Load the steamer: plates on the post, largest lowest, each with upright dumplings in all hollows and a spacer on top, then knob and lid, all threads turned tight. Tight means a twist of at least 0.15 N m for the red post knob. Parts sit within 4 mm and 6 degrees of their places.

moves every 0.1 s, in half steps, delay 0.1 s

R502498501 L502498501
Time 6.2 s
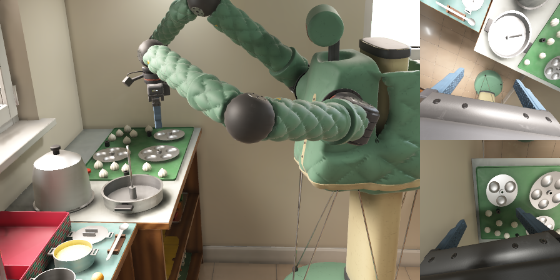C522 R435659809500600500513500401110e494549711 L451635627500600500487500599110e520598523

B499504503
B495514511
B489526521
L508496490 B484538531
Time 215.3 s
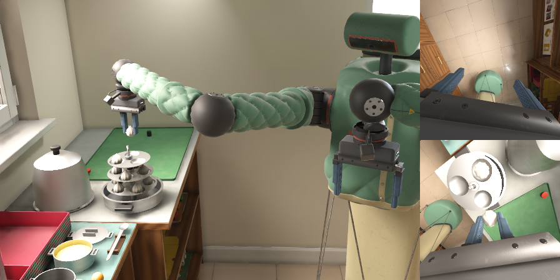C522 R421656657499600501408499539030e499608560 L575635485500600500416500554110e699598471

R503492471
R501494486
R500496494
hold
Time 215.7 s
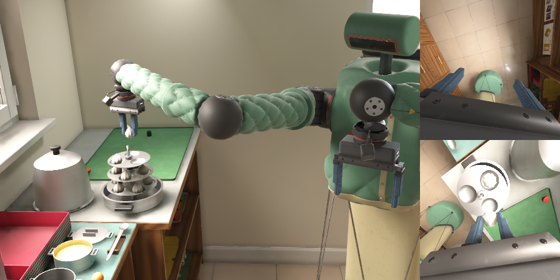C522 R422655653499600500408499539030e502608558 L575635485500600500416500554110e699598471

hold
hold
R501506503e504506495
R501518503498500499500
R502534501
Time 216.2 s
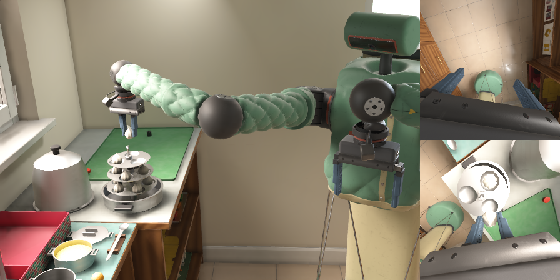C522 R422657652499600500408500539030e502608558 L575635485500600500416500554110e700598471

R501548503501500498500
R502554501
R502548501
R504536501
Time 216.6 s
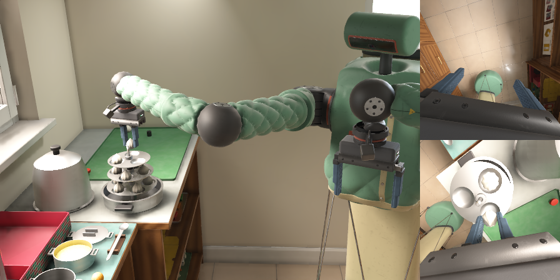C522 R422669652500600500408500539030e501614557 L575635485500600500416500554110e699598471

R503526503
R501516503
R501512503500500500515
hold
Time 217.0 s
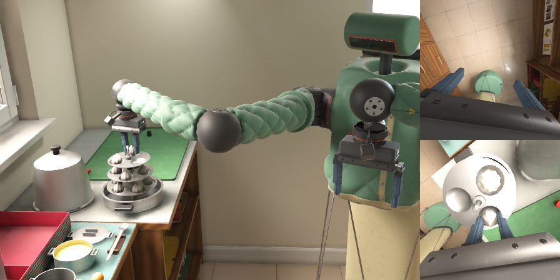C522 R422673653500600500408500539030e500617557 L575635485500600500416500554110e700598471

R502500501
hold
hold
hold
R501486503e505494498
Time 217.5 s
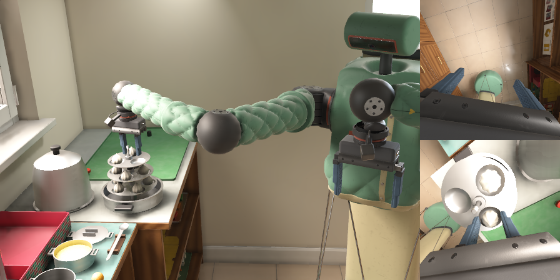C522 R422673653500600500408500539045e500617556 L575635485500600500416500554110e699598471

R501472503
R500450504
R500436511500500500503
R498444527
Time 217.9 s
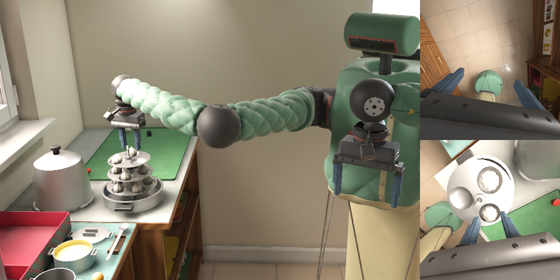C522 R421664653500600500408500539045e500612558 L575635485500600500416500554110e699598471

R492464546500498500500
R486492572500492500500
R482512594500490500500e437498555
R479522606498490499500e433500559
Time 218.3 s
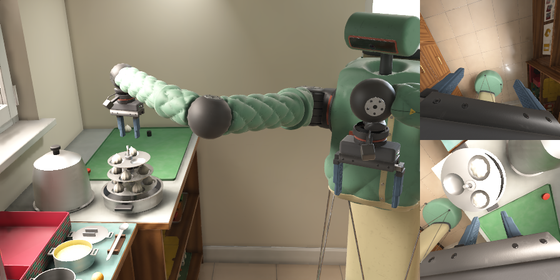C522 R419662667501600500406500535048e491609566 L575635485500600500416500554110e699598471

R479524612499490502500e429504569
R479524612499490502500e431512569
R480522608500490500500e435512571
R480522610502490501500e437512576
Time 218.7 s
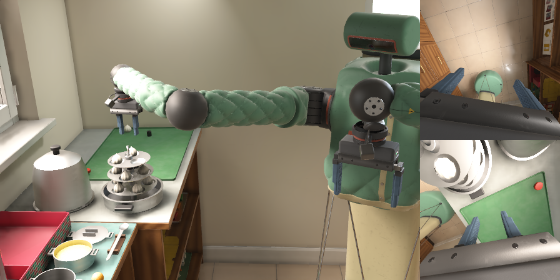C522 R413668693501600499404501527048e475608583 L575635485500600500416500554110e700598471

R480524608502490501500e444510575
R481524611499490502500e443512583
R480522608499490502500e448514582
R481522611502490501500
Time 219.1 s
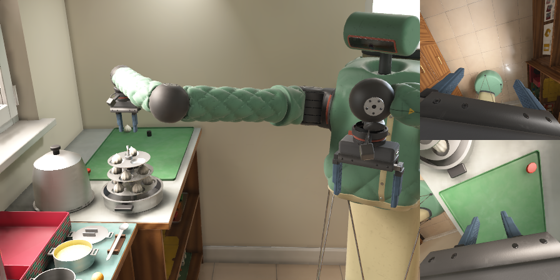C522 R409673713500600499402501521048e463609602 L575635485500600500416500554110e700598471

R480522610502490501500
R480522608499490502500
R481524613499490502500
R480522608499490502500e467514594
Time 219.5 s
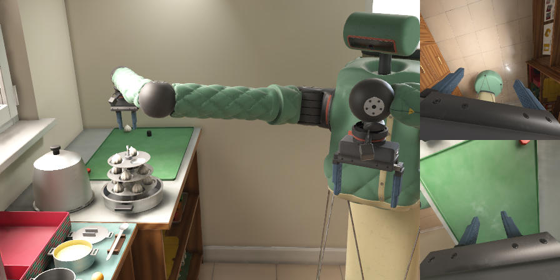C522 R404679736501600499401501513048e453612623 L575635485500600500416500554110e700599471

R480522610502490501500e470516598
R480522610502490501500
R480524608501490503500
R482524609499490502500
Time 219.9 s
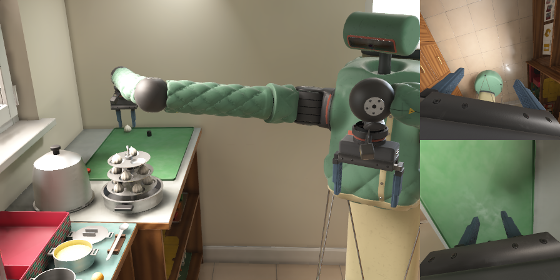C522 R399684759501600500400501506048e447616645 L575635485500600500416500554110e700599471

R482522609500490500500
R480522608502490501500
R478522608501492503500
R480522610501490503500e501524615
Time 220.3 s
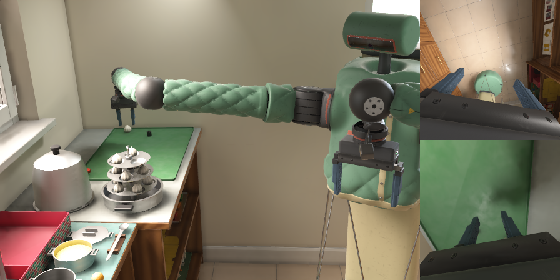C522 R395690782501600499400501499048e445621669 L575635485500600500416500554110e700599471

R480522610499490502500e509526618
R480522608499490502500e514530620
R483522603501492503500e519530615
R484518588501492503500
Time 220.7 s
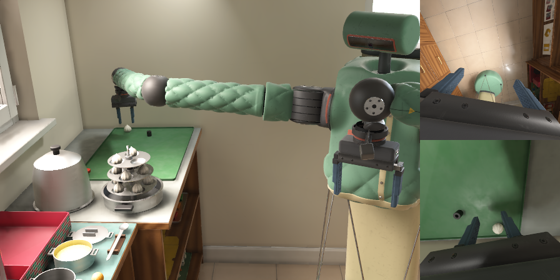C522 R390696807501600499400500491048e448626695 L575635485500600500416500554110e700599471

R487512570501494503500
R491506550502494501500
R494502532
R498500516
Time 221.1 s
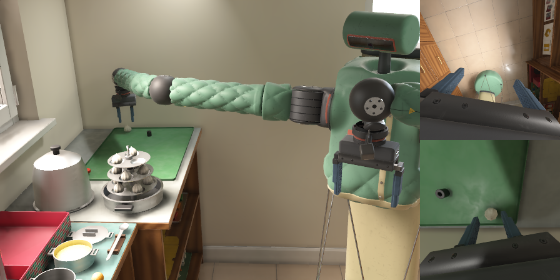C522 R388698816501600500401501488048e452630709 L575635485500600500416500554110e700599471

R501498509499500502500
hold
hold
hold
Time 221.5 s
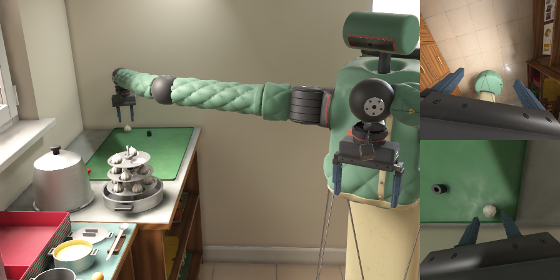C522 R387699818500600500401500488048e452631711 L575635485500600500416500554110e700599471

hold
hold
hold
R503496499
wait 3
R504504501
R504512501
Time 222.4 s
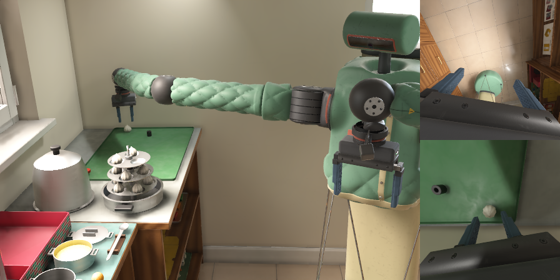C522 R387699817500600500401500488048e452631711 L575635485500600500416500554110e700599471

R506526502
R506534502
R504536501
R502528501500498500497
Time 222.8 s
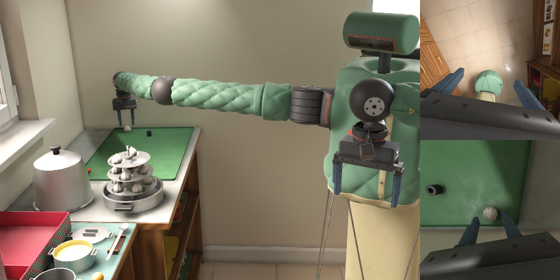C522 R388705818500600500401500488048e452632712 L575635485500600500416500554110e700599471

R502518501
R503510499
R503504499500500500497
hold
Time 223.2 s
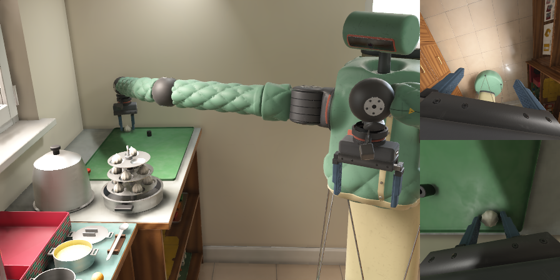C522 R388710818500600500401500487042e453633713 L575635485500600500416500554110e700599471

hold
R502496501500500500497
hold
R504496501500500500497
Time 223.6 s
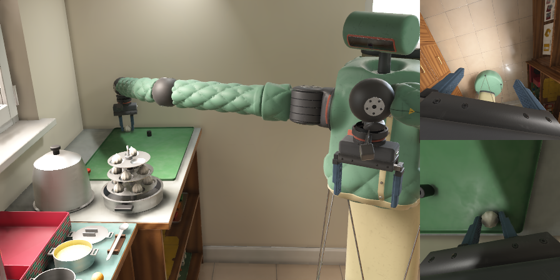C522 R388710818500600500401500487039e453633713 L575635485500600500416500554110e700599471

hold
R504496500500500500497
R503496499
hold
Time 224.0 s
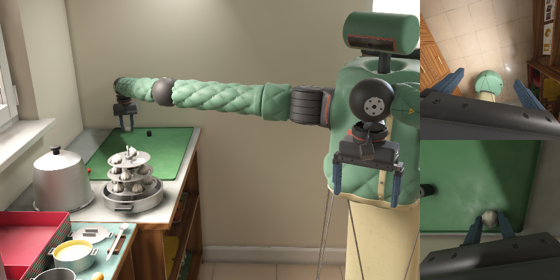C522 R388710818501600500401500487034e453633713 L575635485500600500416500554110e700599471

hold
hold
R502484501500500500497
R502470501500500500496
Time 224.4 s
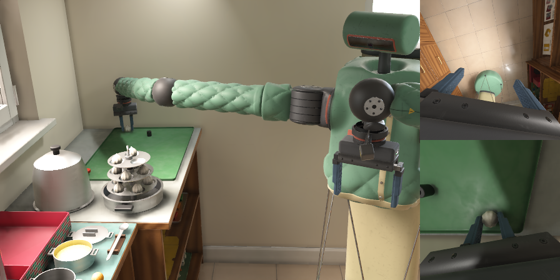C522 R388709818501600500401501487032e453633713 L575635485500600500416500554110e700599471

R503446499
R505426493
R509418478e490474466
R513422458
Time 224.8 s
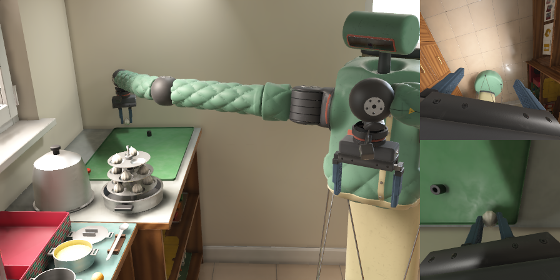C522 R388696816501600500401501487030e451630708 L575635485500600500416500554110e700599471

R519436432499498502500
R522450412500496500500
R524462402500496500500
R526466398501496498500
